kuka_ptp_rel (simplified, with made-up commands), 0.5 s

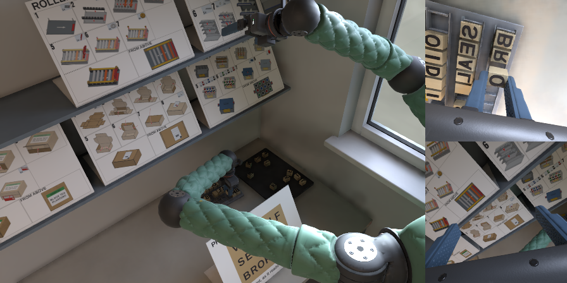R joints 115 -14 -52 80 57 -93 86, 589 440 945, 69 52 -51, 29 -84 -46, 110. L joints 84 58 -109 91 85 -65 -31, 784 468 64, 0 0 -100, -91 -42 0, 25. Torso joints 869. Base. Camera -372 644 1442, 74 -8 -67, -15 -99 -5

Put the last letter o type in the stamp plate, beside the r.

R: PTP_REL {A1 0.01, A2 0.02, A3 0.01, A4 0.06, A5 0.00, A6 -0.03, A7 0.03}
L: PTP_REL {A1 -1.91, A2 -0.73, A3 0.02, A4 -1.19, A5 -1.07, A6 1.78, A7 0.13}
L: GRIP(0.0)
